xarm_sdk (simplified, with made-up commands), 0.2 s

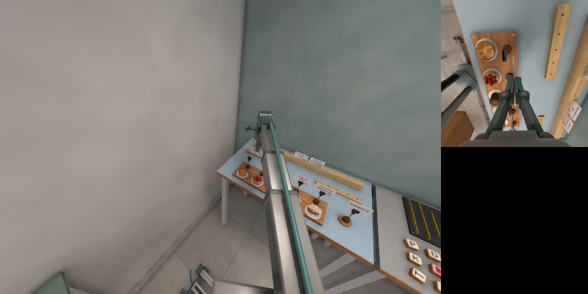R 808 36 190, 0 0 -100, 86 -51 0, 0. Base. Camera 40 181 794, 78 10 -62, 13 -99 0
arm.set_servo_cartesian([807.6, 35.8, 190.4, 179.9, 0.1, 59.0])
arm.set_gripper_position(2)
base.move(0.0, 0.0, 0.0)

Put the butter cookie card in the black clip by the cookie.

arm.set_servo_cartesian([806.8, 80.0, 180.4, 180.1, -0.2, 59.0])
arm.set_gripper_position(0)
base.move(-0.1, -0.1, 0.0)
